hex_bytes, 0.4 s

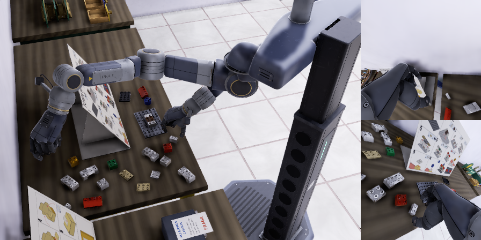R -13 1191 1182, 0 100 0, -93 0 38, 35, tips 14 13 124, 15 81 125, 6 44 74, -10 40 66, -21 39 59. L -381 933 846, 0 100 0, 57 0 82, 34, tips 15 -13 124, 15 -81 125, 7 -43 74, -10 -40 66, -22 -39 59. Base. Camera 1243, 1 69 73, 100 -1 0

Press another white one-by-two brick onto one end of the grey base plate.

7F87F586A800800800B5780C83F8008017B98008008008008008008008008008007FB7FE7FC800800800A36800800800800800800800800800800800800800800800800800800
